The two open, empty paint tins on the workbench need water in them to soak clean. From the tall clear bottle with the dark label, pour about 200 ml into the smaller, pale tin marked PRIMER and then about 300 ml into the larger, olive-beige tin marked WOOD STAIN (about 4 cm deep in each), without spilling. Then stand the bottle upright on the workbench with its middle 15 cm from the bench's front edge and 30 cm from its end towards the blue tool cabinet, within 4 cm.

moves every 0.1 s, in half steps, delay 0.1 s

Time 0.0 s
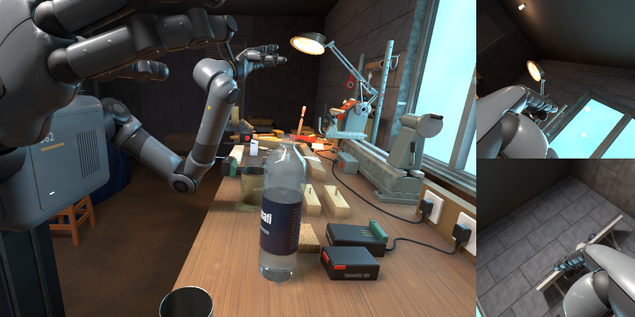C516 R489492306581485556546457422096t517487622i529606624m506607625r482607621e387581286 L530478453599488504507530405096t517513622i529394624m506393625r482393621e463575452

hold
L500504498500502500500
L498510496500508502500
L498518490500514504500
L497528484498520506500
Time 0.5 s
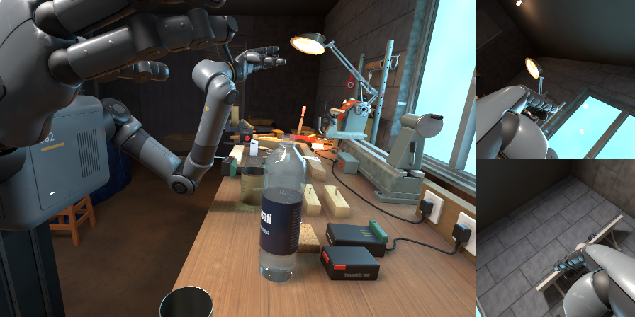C516 R489492306581485556546457422096t517487622i529606624m506607625r482607621e387581286 L530480452599489501505530405096t517513622i529394623m506393625r482393621e462576452

L497540480498526508500
L495550476500532510500
L495556472500534510500e453540510
L495558470498534510500e451538514
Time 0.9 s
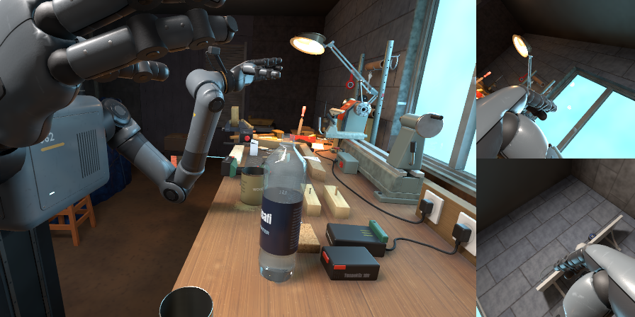C516 R489492306581485556546457422096t517487622i529606624m506607625r482607621e387581286 L529488447598495482484529405096t517513622i529394623m506393625r482393621e456583452

L496560468498536510500e449536526
L496564466498536510500e447534530
L497566468498534510500e445532525
L498566466500534510500
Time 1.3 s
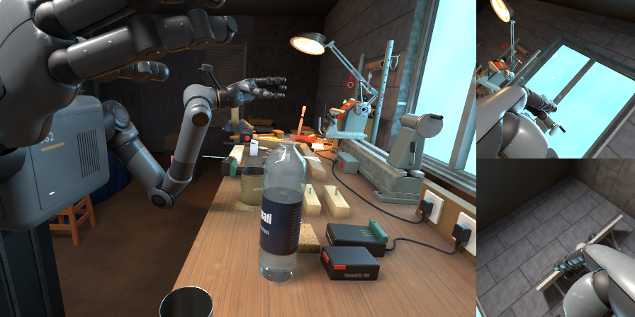C516 R489492306581485556546457422096t517487622i529606624m506607625r482607621e387581286 L527504438589502454455524414096t517513622i529394623m506393625r482393621e444591457

L498566466500536510500
L498566466498536510500
L498566466498534510500e446510544
L498566466500534510500e451502556
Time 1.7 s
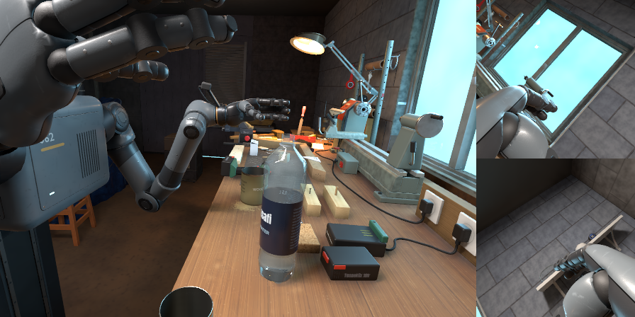C516 R489492306581485556546457422096t517487622i529606624m506607625r482607621e387581286 L527517430575507434435520427096t517513622i529394623m506393625r482393621e432597461

L497566468499536512500e458500550
L499564468498536510500e464496544
L502562466498536510500
L502562466500536510500
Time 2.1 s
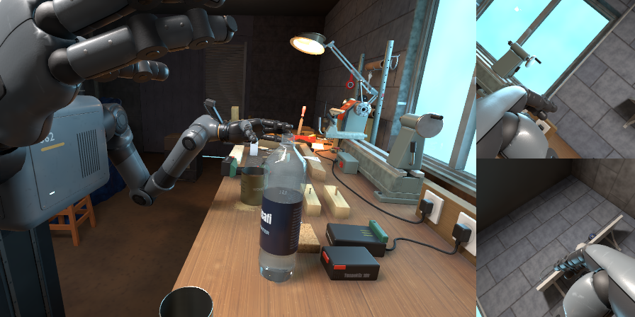C516 R489492306581485556546457422096t517487622i529606624m506607625r482607621e387581286 L525533421551511415414513450096t517513622i529394623m506393625r482393621e422597472

L501560468500536510500
L501556468500534510500
L502556466500534510500
L502558464500534510500
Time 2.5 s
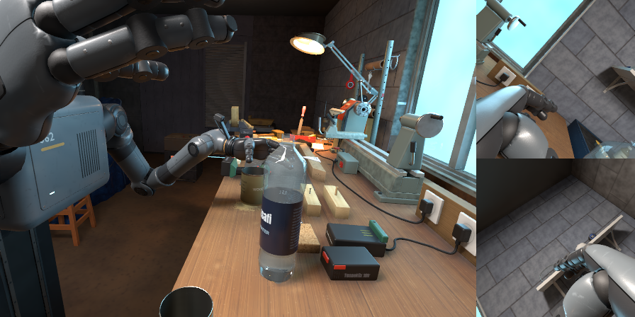C516 R489492306581485556546457422096t517487622i529606624m506607625r482607621e387581286 L524546412526513404403506475096t517513622i529394623m506393625r482393621e420592483

L502556464500526508500
L502554464500518506500
L502544466502510502500
L501528474502504500500
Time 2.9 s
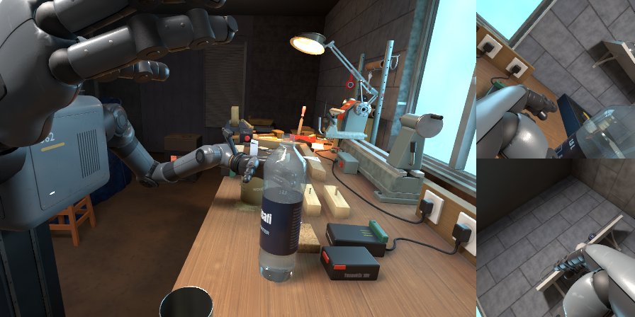C516 R489492306581485556546457422096t517487622i529606624m506607625r482607621e387581286 L524557405509513401400500491096t517513622i529394623m506393625r482393621e422587490

L499514484
L500504494
hold
L500500500
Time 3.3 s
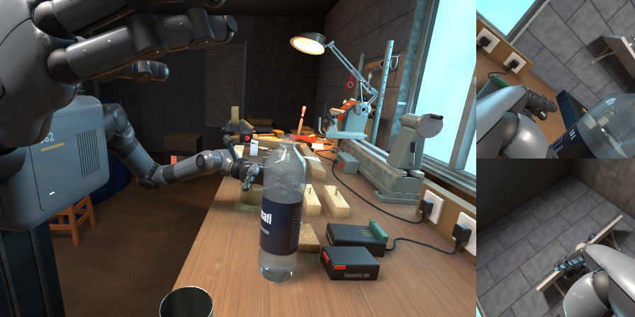C516 R489492306581485556546457422096t517487622i529606624m506607625r482607621e387581286 L524561401507514401400500493096t517513622i529394623m506393625r482393621e422588489

hold
L502504496
L504510490
L507516478
L510520464
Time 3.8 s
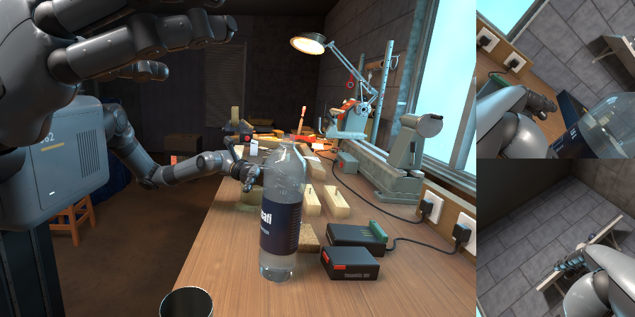C516 R489492306581485556546457422096t517487622i529606624m506607625r482607621e387581286 L524562400507514401400500493096t517513622i529394623m506393625r482393621e423589488

L510522450
L507518438
L505514440
L504510448
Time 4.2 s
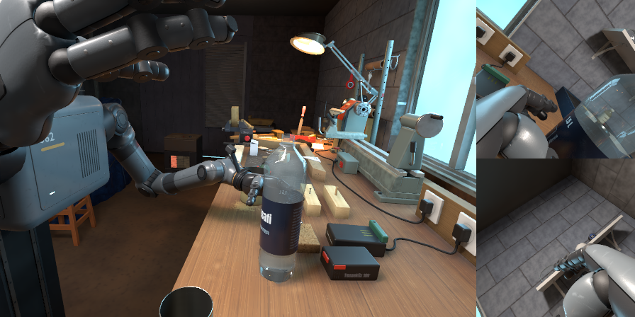C516 R489492306581485556546457422096t517487622i529606624m506607625r482607621e387581286 L526566390507514401400501493096t517513622i529394623m506393625r482393621e426593479

L504506462
L501504474
L499502486
L500502494
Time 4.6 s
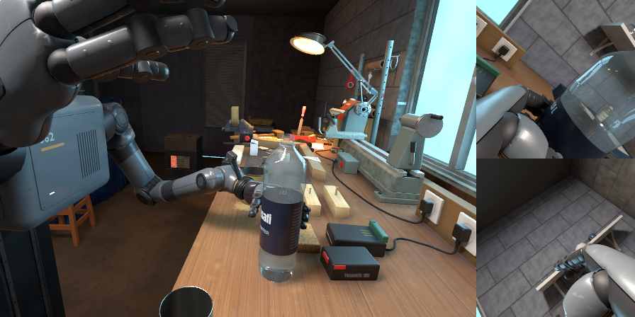C516 R489492306581485556546457422096t517487622i529606624m506607625r482607621e387581286 L527568382507514401400501493096t517513622i529394623m506393625r482393621e427596470

L500500498
Lm500501500r500501500
Lt500495502m500506500r501506500
Lt500489502m500512500r501512500
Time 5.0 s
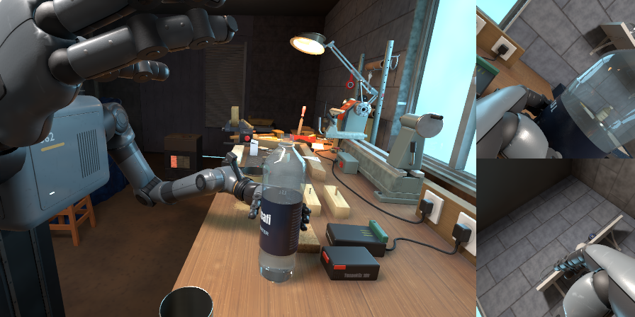C516 R489492306581485556546457422096t517487622i529606624m506607625r482607621e387581286 L527568381507514401400501493096t517513622i529393623m506393625r482393621e427596470

Lm500512500r501512500
Lt500489500m500506500r501512500
Lt500496501i500503501m500501500r500501500
Lt500484503i499509503m500504501
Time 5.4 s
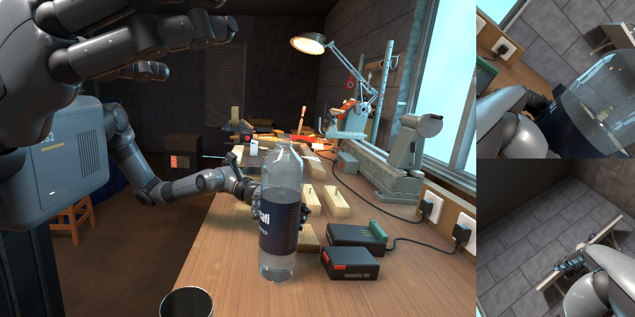C516 R489492306581485556546457422096t517487622i529606624m506607625r482607621e387581286 L527568381507514401400501493090t517505624i529394623m506402624r483403621e427596470

L498500500500500502500t501474502i499514504m500508500
Lt501472501i499514503m500510500r500505501
Lt501473500i499514503m500511500r500506501
Li499513503r500506501
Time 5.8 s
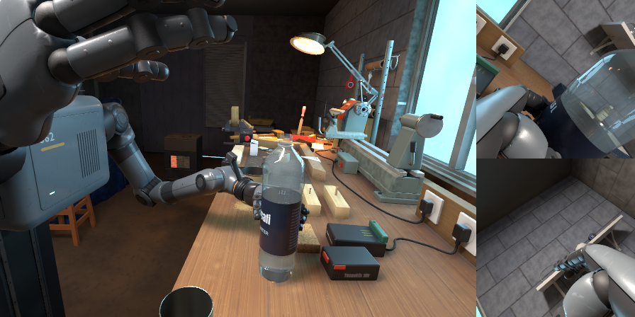C516 R489492306581485556546457422096t517487622i529606624m506607625r482607621e387581286 L527568381507514401400500493083t517500625i529398625m506402624r483402621e427596470

Li500510502m500511500r500506501
Li500510502
hold
L498492500
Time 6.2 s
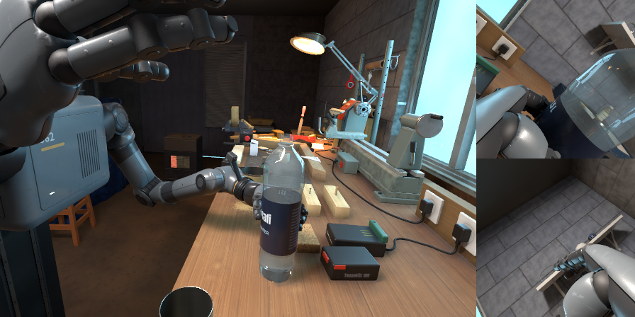C516 R489492306581485556546457422096t517487622i529606624m506607625r482607621e387581286 L527568381507514401400500493080t517499625i528401625m506403625r483404621e427596470

L496480500
L486462497498504504500
L474446497498508510500
L464448496499514516500e525480527
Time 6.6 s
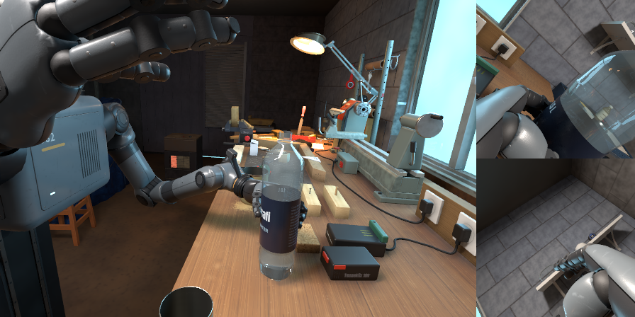C516 R489492306581485556546457422096t517487622i529606624m506607625r482607621e387581286 L526565380506514401400498494080t515499624i528401626m506403625r483403621e428596470

L460458496499520522500e530474537
L458472496501522526500t505475500i500508502
L456482496501522528500
L450488494503522528500
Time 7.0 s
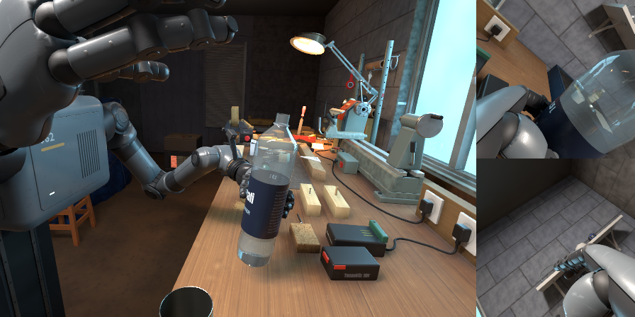C516 R489492306581485556546457422096t517487622i529606624m506607625r482607621e387581286 L517557379490514401402482507080t515498624i528401625m506403625r483403621e433591476

L446490491505522528500
L444494491505522528500
L442496493505522526500
L440498493507522526500
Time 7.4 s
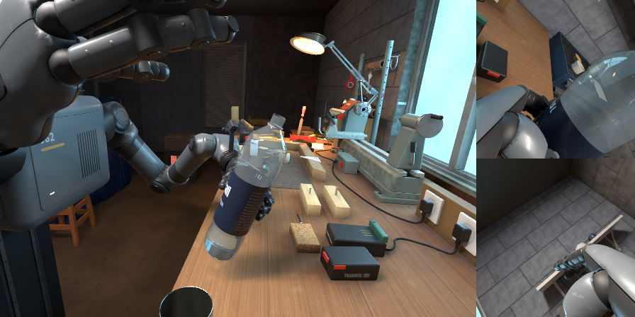C516 R489492306581485556546457422096t517487622i529606624m506607625r482607621e387581286 L505556378472513405410461521081t515498624i528399625m506403625r483403621e436588480

L438500491509524528500
L438502489511524529500t506476500i500510502r499506501
L438504489513522527500
L438506489513522527500
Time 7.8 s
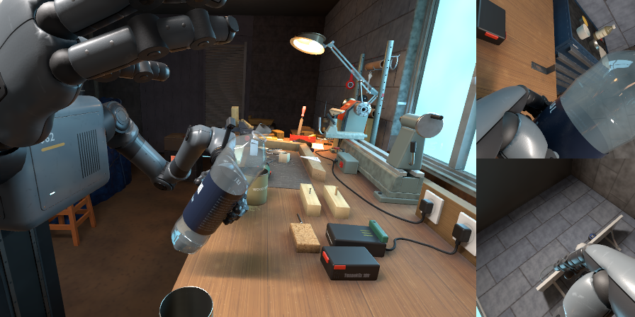C516 R489492306581485556546457422096t517487622i529606624m506607625r482607621e387581286 L492556376456511411423445531081t515498624i528399625m506403625r483403621e439585482

L440510491513522527500i500509502r499506501
L442512491515522525500i500509502r499506501
L444512489515524525500i500509502r499506501
L448514490517522525500i500509502m499512500r499506501
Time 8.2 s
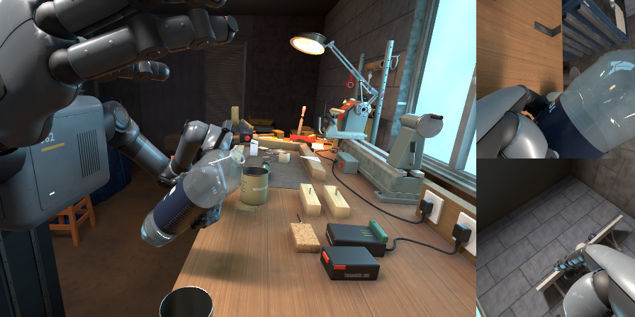C516 R489492306581485556546457422096t517487622i529606624m506607625r482607621e387581286 L477559375438510422443427536080t516498625i528400625m506402625r483402621e442583482

L450518492519522525500t506477500i500509502m499512500r499506501
L456520492519522523500i500509502m499512500r499506501
L460522492519522523500i500509502m499512500r499506501
L466524492521522521500i500509502m499512500r499506501
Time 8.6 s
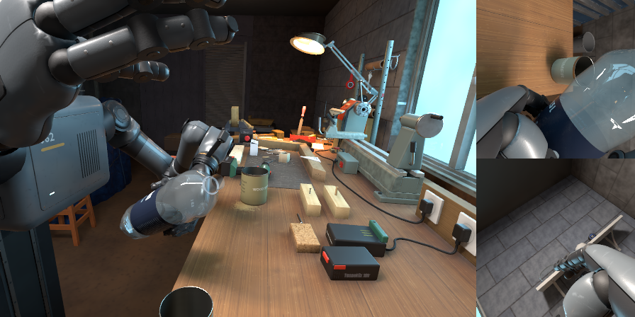C516 R489492306581485556546457422096t517487622i529606624m506607625r482607621e387581286 L466563373425507435462414534080t516498625i528400625m506402625r483402621e446581480

L472526493521522521500i500510502m499512500r499506501
L478526493519518519500i500510502m499512500r499506501
L484524495517516515500i500509502m499512500r499506501
L490520498516514511500i500509502m499512500r499506501
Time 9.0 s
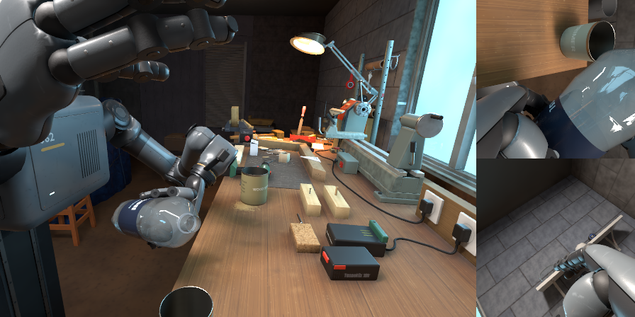C516 R489492306581485556546457422096t517487622i529606624m506607625r482607621e387581286 L459569372415504448480405526080t517497625i528400625m506402625r483402622e451580476

L494516498514512509500i500509502m499512500r499505501
L498512498512508507500i500509502m499512500r499505501
L500508500510506506500i500509502m499512500r499505500
L498504500i500510502m499513500r499505500
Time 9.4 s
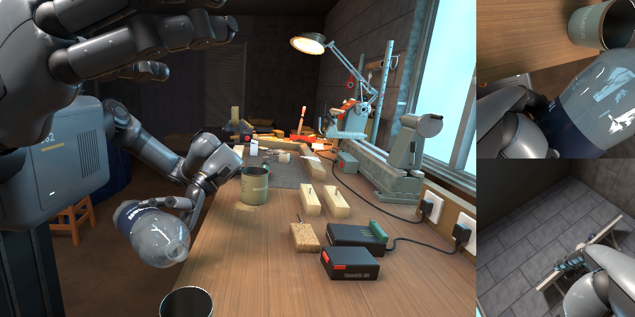C516 R489492306581485556546457422096t517487622i529606624m506607625r482607621e387581286 L457573372410503456488402518080t518497625i528399625m506402625r483402622e455578473

Lt503478500i500510502m499513500r499505500
Li500510502m499513500r499506501
L500498502504500502500i500509502m499513500r499507501
Li501509502m499513500r499507501
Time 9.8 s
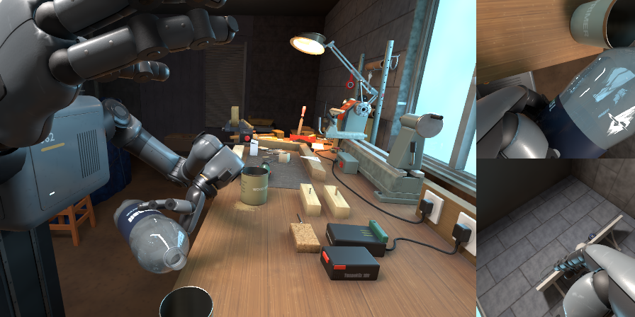C516 R489492306581485556546457422096t517487622i529606624m506607625r482607621e387581286 L457574372410503458489402516080t518497625i528400625m506402625r483402621e455578472

Lt502477500i501509502m499513500r499506501
L500496500i501509502m499513500r499506501
L500496500504500502500i501509502m499513500r499506501
L500496502510502506500i501509502m499513500r499506501
